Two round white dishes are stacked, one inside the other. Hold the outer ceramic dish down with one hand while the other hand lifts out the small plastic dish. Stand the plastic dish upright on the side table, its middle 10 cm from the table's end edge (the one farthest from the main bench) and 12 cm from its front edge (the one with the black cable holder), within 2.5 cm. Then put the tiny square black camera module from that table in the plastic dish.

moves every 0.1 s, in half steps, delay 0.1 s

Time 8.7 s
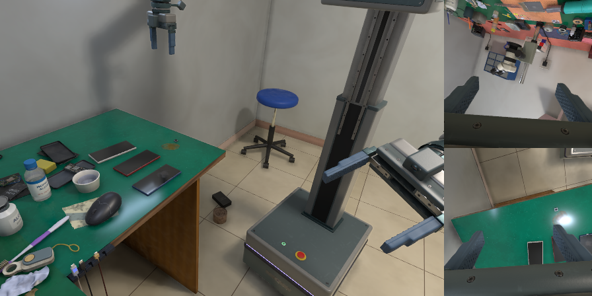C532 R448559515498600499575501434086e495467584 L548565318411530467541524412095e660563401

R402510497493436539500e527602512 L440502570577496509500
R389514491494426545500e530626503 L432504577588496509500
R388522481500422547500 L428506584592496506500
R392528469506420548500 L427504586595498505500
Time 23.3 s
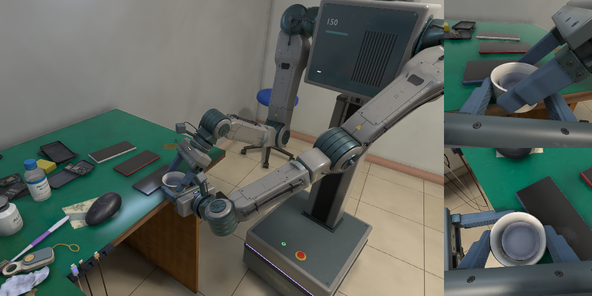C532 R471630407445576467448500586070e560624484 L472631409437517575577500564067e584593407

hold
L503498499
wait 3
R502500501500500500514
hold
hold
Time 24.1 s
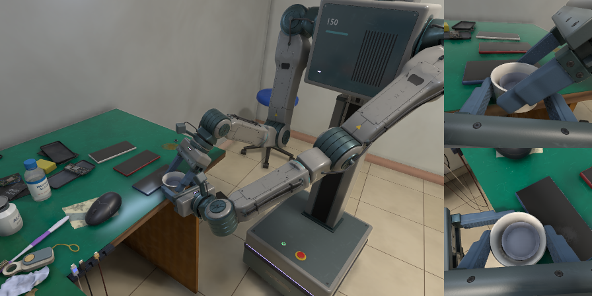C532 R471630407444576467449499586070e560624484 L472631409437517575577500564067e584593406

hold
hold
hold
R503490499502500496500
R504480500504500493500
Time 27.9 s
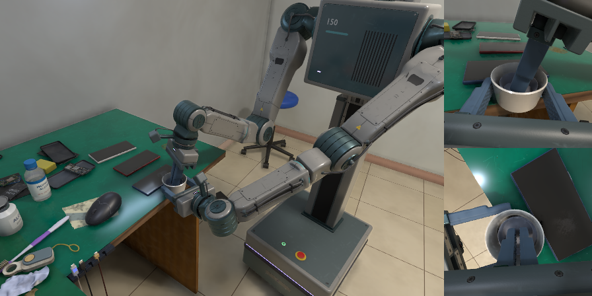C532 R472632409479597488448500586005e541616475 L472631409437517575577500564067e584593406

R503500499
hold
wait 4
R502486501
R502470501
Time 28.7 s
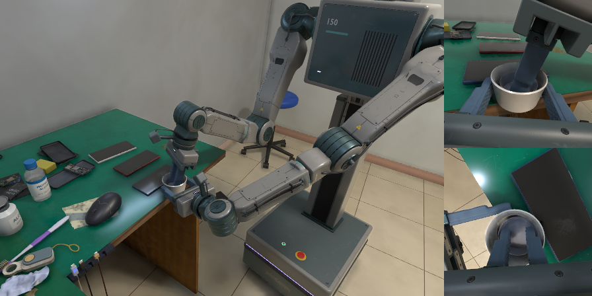C532 R472632409479597488448500586021e541616475 L472631409437517575577500564067e584593406

R502448501
R502436501
R503438499
R503450499
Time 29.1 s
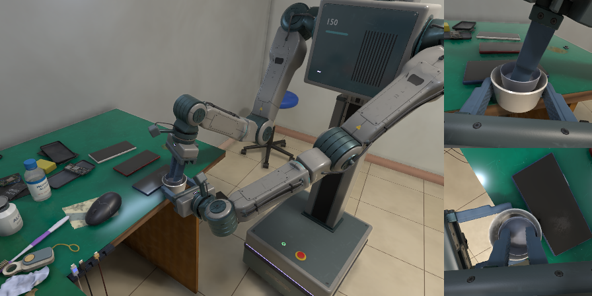C532 R472626409479597488448500586021e539615473 L472631409437517575577500564067e584593406

R503468499
R500482500
hold
hold
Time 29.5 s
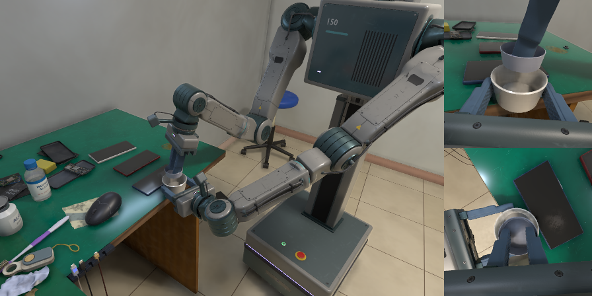C532 R472620409479597488448500586021e538613471 L472631409437517575577500564067e584593406

hold
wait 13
R502496517499502502500
R503498538497506505500
R503498572495510509500
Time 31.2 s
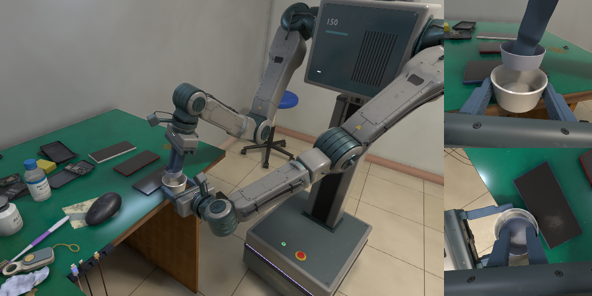C532 R472620409479597488449500586021e538613471 L472631409437517575577500564067e584593406

R502500598494512511500
R503504622495514509500
R504508633497514505500
R505514639499514502500
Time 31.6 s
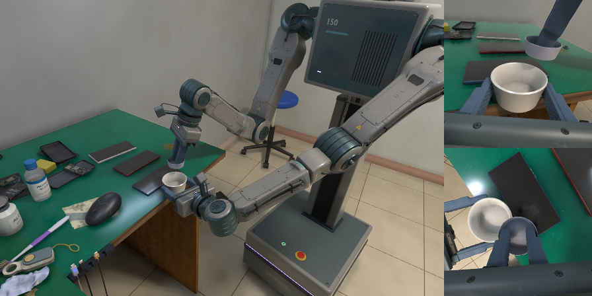C532 R472620423473595486454500589021e538619484 L472631409437517575577500564067e584593406

R505518639501512498500
R506522637502512496500
R507526631504510493500
R508538608505508491500
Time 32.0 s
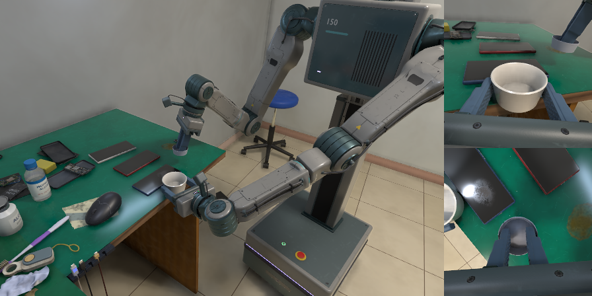C532 R472623445472595488460500592021e534623509 L472631409437517575577500564067e584593406

R509548582506506489500
R506546548
R505538525
R502522508
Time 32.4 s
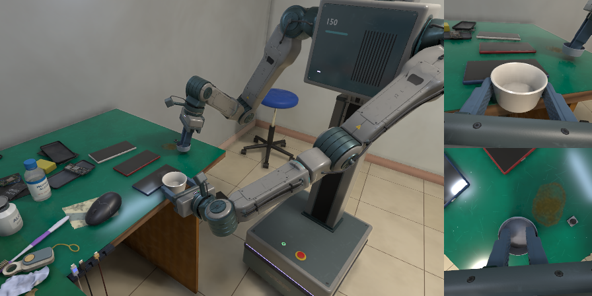C532 R473630460476597491464500593021e531621530 L472631409436517575576500564067e584593406

hold
R503502499
hold
R502500501500500500497
hold
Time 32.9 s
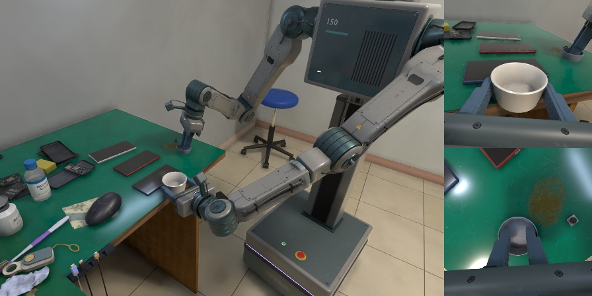C532 R473633461477597492464500593021e532621532 L472631409436517575576500564067e584593406

hold
R502500501500500500508
hold
R503500499500500500497
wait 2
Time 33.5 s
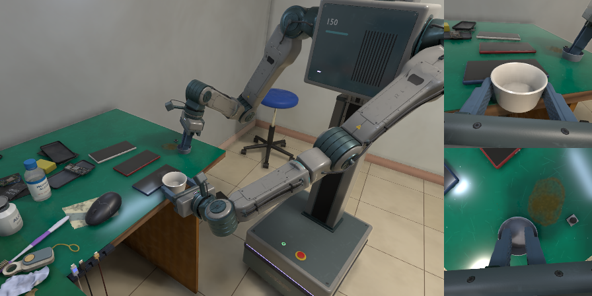C532 R473633461477597491464500593017e532621532 L472631409436517575576500564067e584593406

R503500499500500500508
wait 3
R502498501500500500497
hold
hold
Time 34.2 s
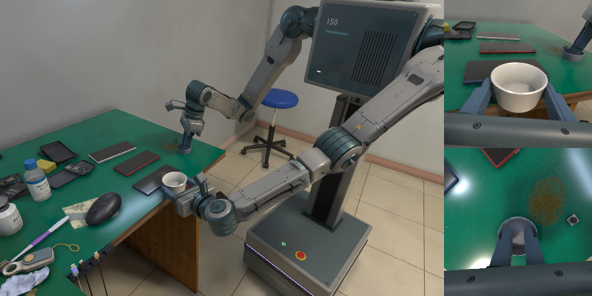C532 R473633461477597491464500593016e532621532 L472631409436517575576500564067e584593406

R500482500501502503500
R499466502502508505500
R493452510502526517500
R483452523504544527500
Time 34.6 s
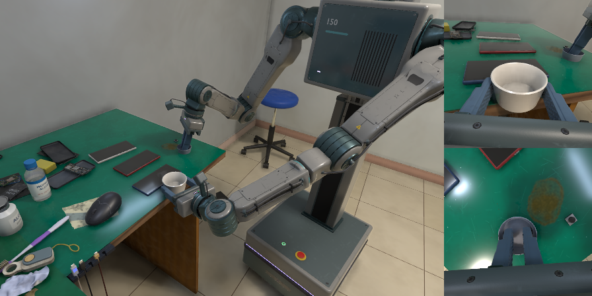C532 R473631461476597492465499594013e531621531 L472631409437517575576500564067e584593406

R476464537504562539500
R471478546505572546500
R470490552505578550500
R471494555507580551500
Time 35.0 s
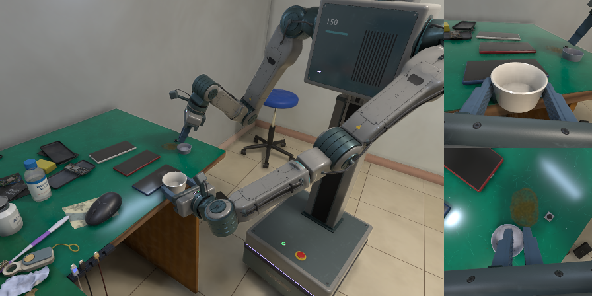C532 R470626466459591503494494600013e535623528 L472631409437517575577500564067e584593406

R473496556506576548500
R477494551505570546515
R483494541505556537500
R488496530506542528500
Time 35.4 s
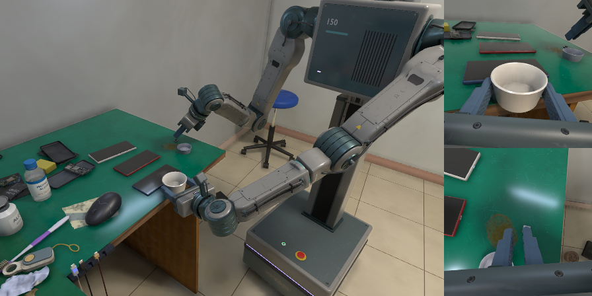C532 R465625474442577527537496593013e545627522 L472631409437517575576500564067e584593406

R493496517502526517500
hold
hold
R502498501
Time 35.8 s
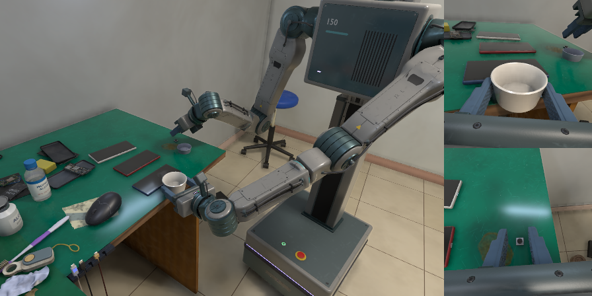C532 R463625478440569539554500584028e548627519 L472631409437517575576500564067e584593406

hold
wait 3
R499508502500500500497
R497518505
R496532507
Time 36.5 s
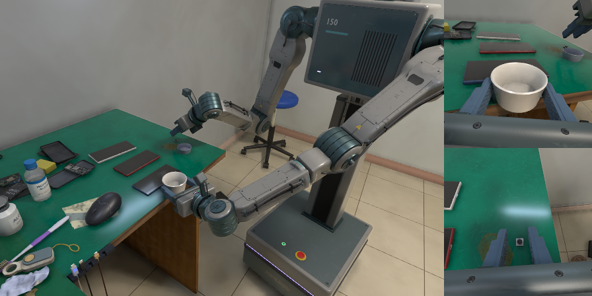C532 R463625478439569539555500584028e548627519 L472631409437517575576500564067e584593406

R496538507
R497534505
R498524504
R500514500
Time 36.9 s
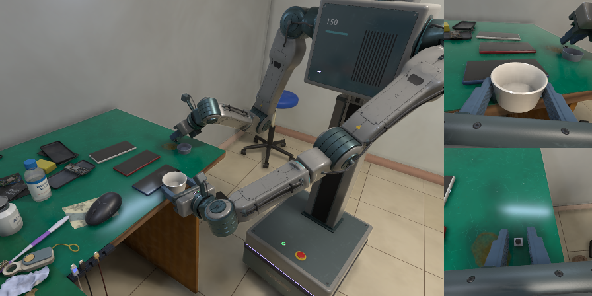C532 R462631479440569539555500584025e549628521 L472631409437517575576500564067e584593406

hold
hold
R502498501502500501497
hold
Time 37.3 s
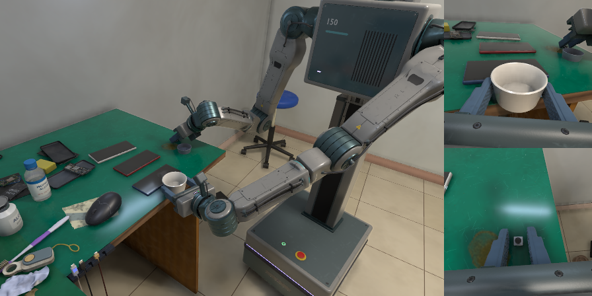C532 R462633479440569539555500584025e549628522 L472631409437517575576500564067e584593406

hold
R502498501500500500500
hold
R503496499500500500497
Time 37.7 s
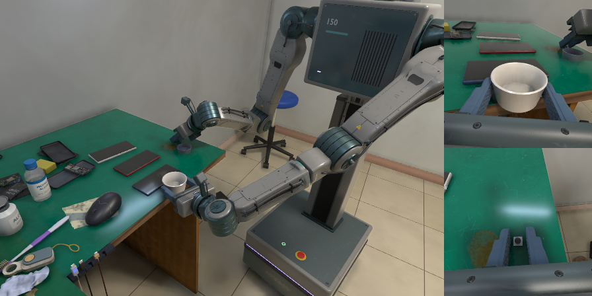C532 R462633479439569540555500584022e550628522 L472631409437517575576500564067e584593406

hold
R503496499500500500497
hold
R502498501500500500497
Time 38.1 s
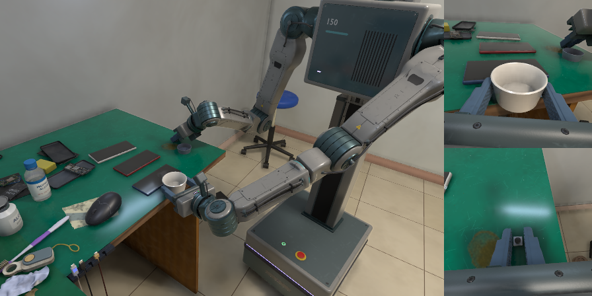C532 R462633479439569540555500584016e550628522 L472631409437517575576500564067e584593406

hold
R500498500500500500497
hold
hold
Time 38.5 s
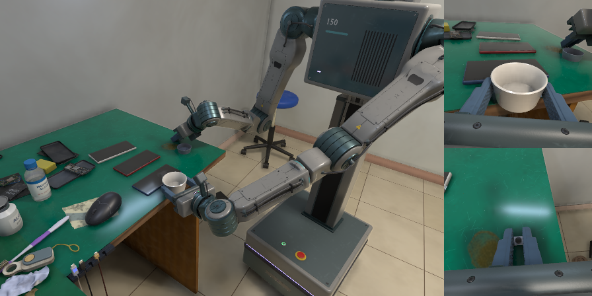C532 R462633479440569540555500584012e550628522 L472631409437517575576500564067e584593406

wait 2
R503488499498494499500
R504476497499488497500
R503458495498480495500
R506446489498472492500
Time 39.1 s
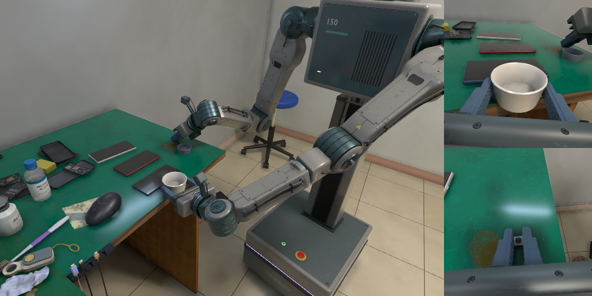C532 R462632479439570538553500585012e549628523 L472631409437517575577500564067e584593406

R519452474497466489500
R536468458496462486500
R550486440496460486500
R558496434496460486500
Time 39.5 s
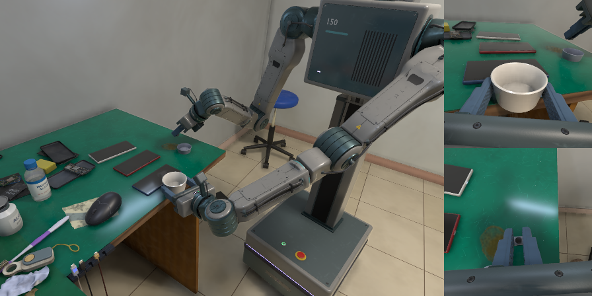C532 R464625476438574526538499593012e547627524 L472631409437517575577500564067e584593406

R559500432496460486500
R554502438495464488500
R542502450496472491500
R532500465497480494500
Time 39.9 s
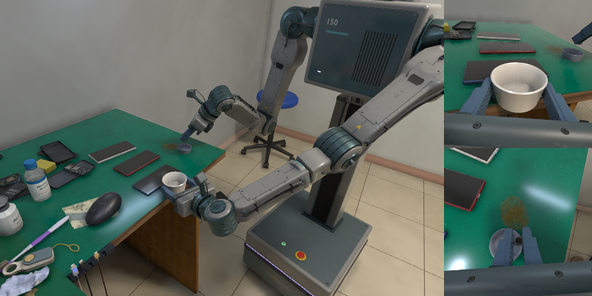C532 R473625466439579511516499599012e555629519 L472631409437517575577500564067e584592406

R520500479
R510498490499494497500
R505498496
hold
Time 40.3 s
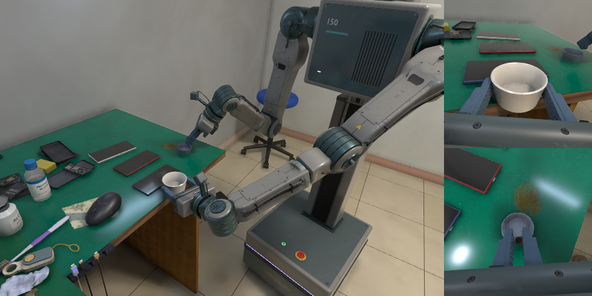C532 R477625461441580505508500600012e559630516 L472631409437517575577500564067e584592406

hold
R487502502
R472508506
R469518506
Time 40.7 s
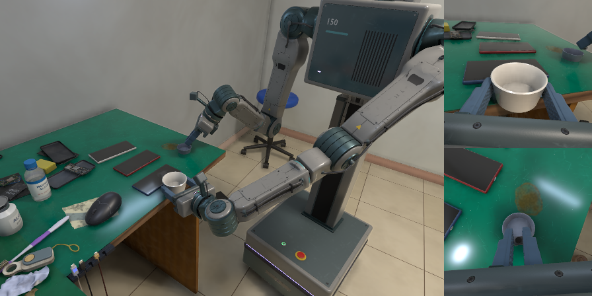C532 R476626461441581505507500600012e559630516 L472631409436517575576500564067e584593406

R479526505
R492532502
R499530502
R500520500
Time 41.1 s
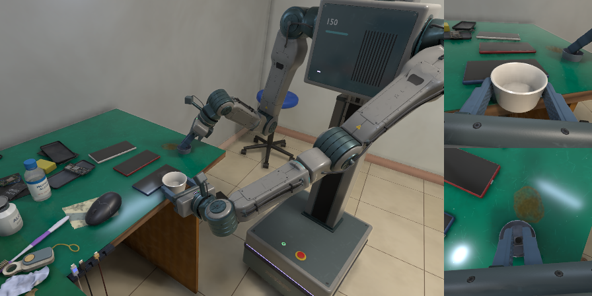C532 R472630462441581505507500600012e555629520 L472631409437517575576500564067e584593406

R502510501500500500504
hold
hold
hold
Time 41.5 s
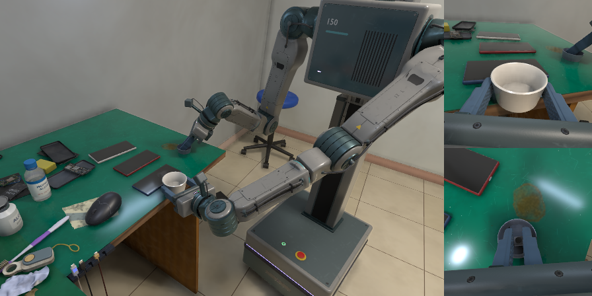C532 R472632462441581505507500600012e556629521 L472631409437517575576500564067e584593406

hold
hold
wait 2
R503480499
R502460496500498500500
